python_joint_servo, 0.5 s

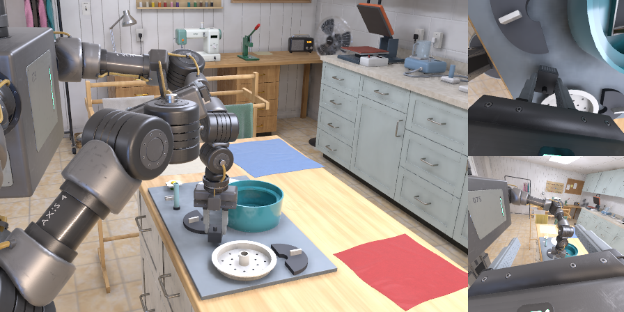R joints 35 64 -4 129 -42 45 -111, 379 -222 500, -4 100 -7, 93 6 35, 110. L joints 84 13 -114 89 -65 -5 63, 510 116 55, 0 0 -100, 97 -23 0, 35. Torso joints 865. Base. Camera 372 -1037 713, 15 92 -36, 99 -15 2
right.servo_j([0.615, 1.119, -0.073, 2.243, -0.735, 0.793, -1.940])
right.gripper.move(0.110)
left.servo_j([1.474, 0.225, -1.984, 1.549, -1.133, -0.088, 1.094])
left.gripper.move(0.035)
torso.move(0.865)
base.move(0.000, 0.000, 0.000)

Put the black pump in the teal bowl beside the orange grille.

right.servo_j([0.622, 1.117, -0.076, 2.241, -0.738, 0.792, -1.938])
left.servo_j([1.648, 0.265, -1.955, 1.657, -1.198, 0.047, 0.971])
left.gripper.move(0.030)
torso.move(0.863)
